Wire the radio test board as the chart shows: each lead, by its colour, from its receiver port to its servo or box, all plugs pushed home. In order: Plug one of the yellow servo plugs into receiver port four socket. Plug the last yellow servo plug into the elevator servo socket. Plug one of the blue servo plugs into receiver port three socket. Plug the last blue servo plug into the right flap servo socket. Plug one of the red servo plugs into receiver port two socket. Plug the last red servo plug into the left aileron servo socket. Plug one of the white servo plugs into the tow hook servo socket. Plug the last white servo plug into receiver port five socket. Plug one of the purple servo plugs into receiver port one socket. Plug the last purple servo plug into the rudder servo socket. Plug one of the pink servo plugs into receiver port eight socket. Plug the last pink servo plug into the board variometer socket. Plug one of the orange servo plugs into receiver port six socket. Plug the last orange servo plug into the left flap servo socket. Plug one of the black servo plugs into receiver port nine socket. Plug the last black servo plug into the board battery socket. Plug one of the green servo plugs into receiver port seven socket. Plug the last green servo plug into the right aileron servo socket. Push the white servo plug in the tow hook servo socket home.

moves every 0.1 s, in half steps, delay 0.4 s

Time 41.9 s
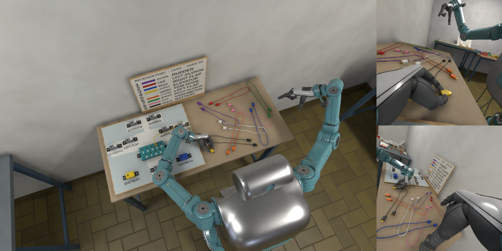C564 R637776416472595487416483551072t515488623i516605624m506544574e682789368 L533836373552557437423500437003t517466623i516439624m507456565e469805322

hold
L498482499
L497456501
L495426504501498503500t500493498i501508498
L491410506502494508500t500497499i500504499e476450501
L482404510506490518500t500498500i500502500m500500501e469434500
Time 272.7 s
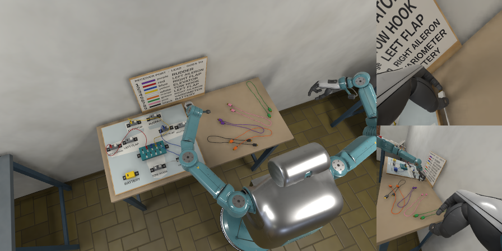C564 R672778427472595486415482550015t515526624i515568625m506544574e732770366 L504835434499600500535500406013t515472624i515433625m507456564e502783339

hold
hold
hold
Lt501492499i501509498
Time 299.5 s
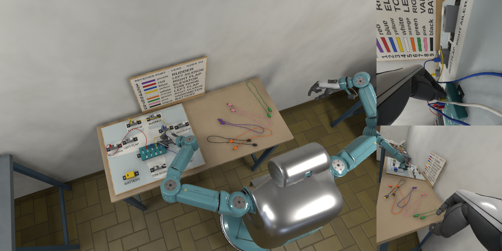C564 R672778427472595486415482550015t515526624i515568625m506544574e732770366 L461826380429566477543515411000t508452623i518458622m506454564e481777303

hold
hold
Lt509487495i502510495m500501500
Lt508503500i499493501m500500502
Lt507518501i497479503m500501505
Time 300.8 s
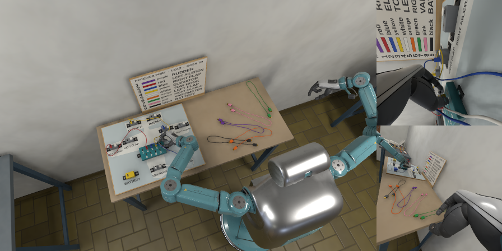C564 R672778427472595486415482550015t515526624i515568625m506544574e732770366 L461826380429566477543515411012t515472624i516434625m506456573e481777303

L500486500i500501500
L506470501i500501500
L511452505
L515442507
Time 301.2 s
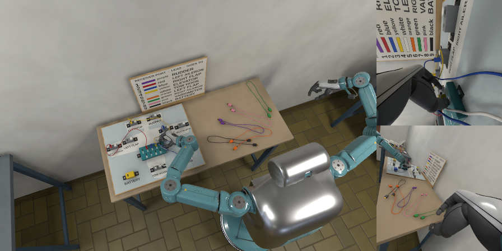C564 R672778427472595486415482550015t515526624i515568625m506544574e732770366 L461826380429566477543515411016t515475624i515431625m506456574e481777303

L516440505
L512458503
L506482501
hold
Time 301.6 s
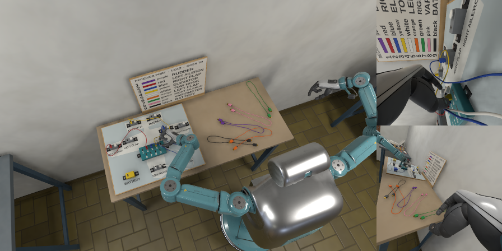C564 R672778427472595486415482550015t515526624i515568625m506544574e732770366 L463818380429566477543515411015t515475624i515432625m506456574e481774303

hold
hold
hold
hold
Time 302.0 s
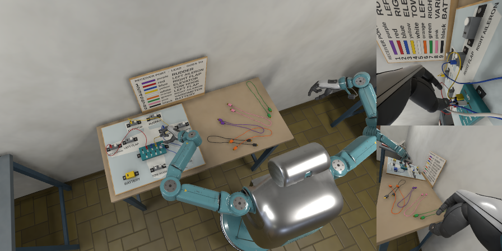C564 R672778427472595486415482550015t515526624i515568625m506544574e732770366 L465811381429566477543515411015t515475624i515432625m506456574e481773303

hold
hold
hold
hold
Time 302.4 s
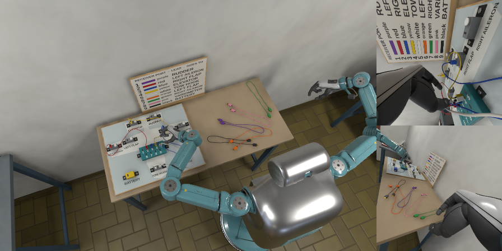C564 R672778427472595486415482550015t515526624i515568625m506544574e732770366 L465811381429566477543515411015t515475624i515432625m506456574e481773303

hold
hold
hold
hold
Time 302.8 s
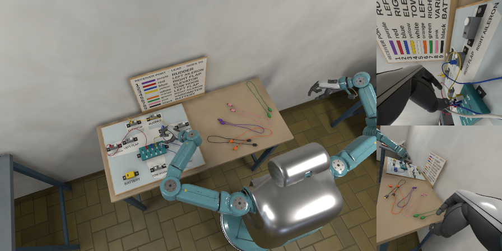C564 R672778427472595486415482550015t515526624i515568625m506544574e732770366 L465811381429566477543515411015t515475624i515432625m506456574e481773303

hold
hold
hold
hold
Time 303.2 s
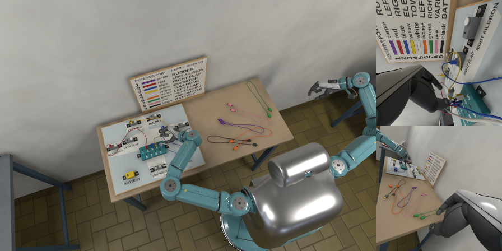C564 R672778427472595486415482550015t515526624i515568625m506544574e732770366 L465811381429566477543515411015t515475624i515432625m506456574e481773303

hold
hold
hold
hold
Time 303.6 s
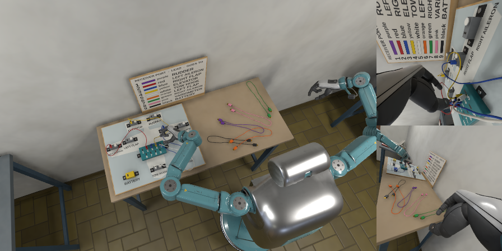C564 R672778427472595486415482550015t515526624i515568625m506544574e732770366 L465811381429566477543515411015t515475624i515432625m506456574e481773303

hold
hold
hold
hold
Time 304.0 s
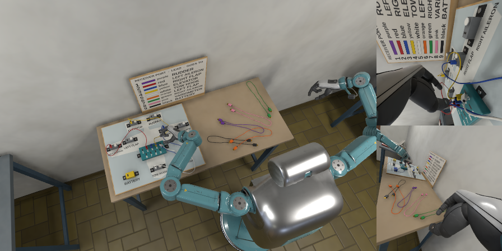C564 R672778427472595486415482550015t515526624i515568625m506544574e732770366 L465811381429566477543515411015t515475624i515432625m506456574e481773303

hold
hold
hold
hold
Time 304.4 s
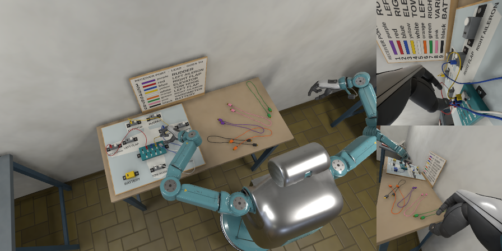C564 R672778427472595486415482550015t515526624i515568625m506544574e732770366 L465811381429566477543515411015t515475624i515432625m506456574e481773303

hold
hold
hold
L497484498514492497500
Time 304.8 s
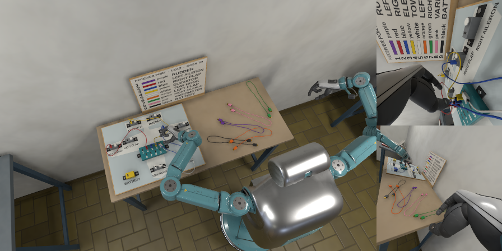C564 R672778427472595486415482550015t515526624i515568625m506544574e732770366 L465811381429566477543515411015t515475624i515432625m506456574e481773303

L493470496526484493500
L491468492531482491500
L489476491530482493500
L487482487532480494500
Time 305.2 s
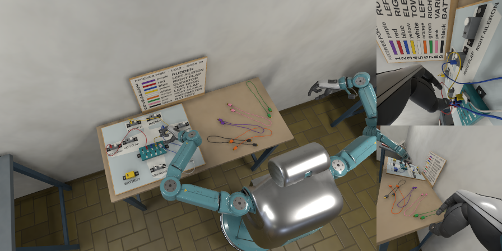C564 R672778427472595486415482550015t515526624i515568625m506544574e732770366 L465811381429567477544516412015t515475624i515432625m506456574e481772303

L487486487533480492500e497496482
L485486486531480491500
L485488486530482493500
L483492485530482493500
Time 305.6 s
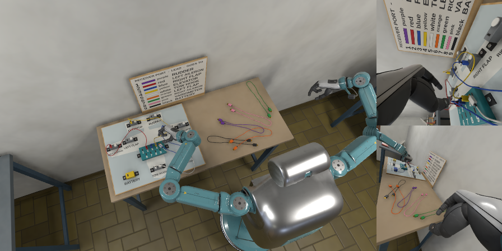C564 R672778427472595486415482550015t515526624i515568625m506544574e732770366 L463805379436575484557532424015t515475624i515432625m506456574e480772300

L482494484531480491500
L483494482531480491500
L485494483530482493500
L482496484530482493500
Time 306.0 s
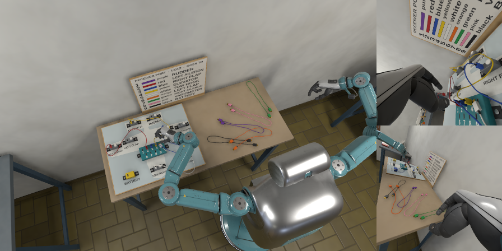C564 R672778427472595486415482550015t515526624i515568625m506544574e732770366 L460802377443582494569544442015t515475624i515432625m506456574e480772295

L482498484531480491500
L483498482531480491500
L481498481532480494500
L481498481532482494500
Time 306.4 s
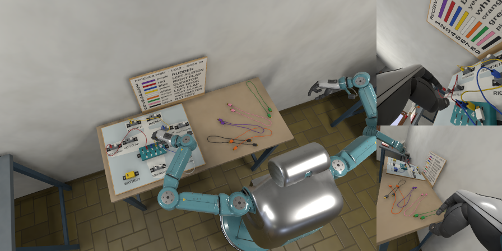C564 R672778427472595486415482550015t515526624i515568625m506544574e732770366 L457801374448585506579550464015t515475624i515432625m506456574e479773290

L481500481530482493500
L481500481531482491500
L481502481531480491500
L481502481530480493500
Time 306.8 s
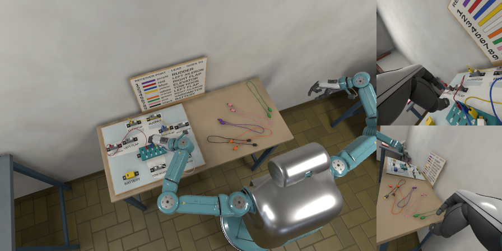C564 R672778427472595486415482550015t515526624i515568625m506544574e732770366 L453801370452585519585551489015t515475624i515432625m506456574e479774286

L480502478530480493500
L480500478531482491500
L479500480531482491500
L478502479530480493500
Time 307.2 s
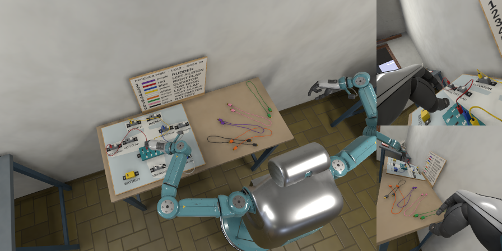C564 R672778427472595486415482550015t515526624i515568625m506544574e732770366 L449801367454582533588545512015t515475624i515432625m506456574e479774282

L478502479530480493500
L478502479531482491500
L477502476531482491500
L477500476530480493500
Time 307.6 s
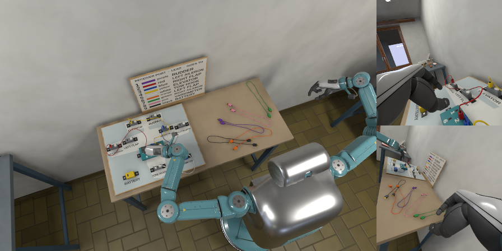C564 R672778427472595486415482550015t515526624i515568625m506544574e732770366 L444801363453576545588534534015t515475624i515432625m506456574e480774277

L475498475530480493500
L474498474531482491500
L474496474530482493500
L482496484519488496500
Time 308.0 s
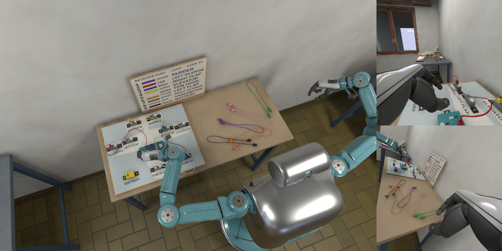C564 R672778427472595486415482550015t515526624i515568625m506544574e732770366 L439801358451568555583518552015t515475624i515432625m506456574e480774273

hold
L500500500
hold
hold
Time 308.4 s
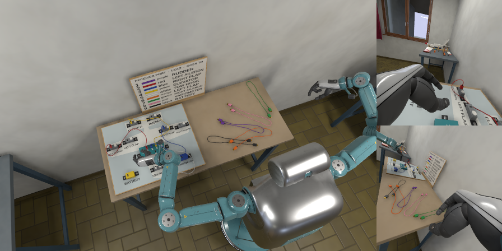C564 R672778427472595486415482550015t515526624i515568625m506544574e732770366 L433800353446558562576501565015t515475624i515432625m506456574e481773269

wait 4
B500496500
B500485500
L504500500 B501470500
B501456500
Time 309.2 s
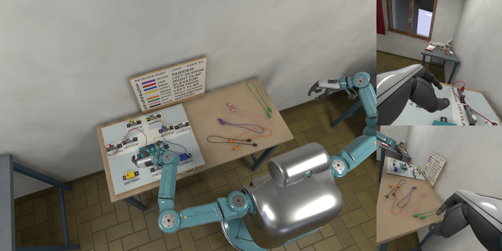C564 R672778427472595486415482550015t515526624i515568625m506544574e732770366 L433800353446557562575500566015t515475624i515432625m506456574e481773269

B501448500
L502498501 B501445500
B501449500
B501457500
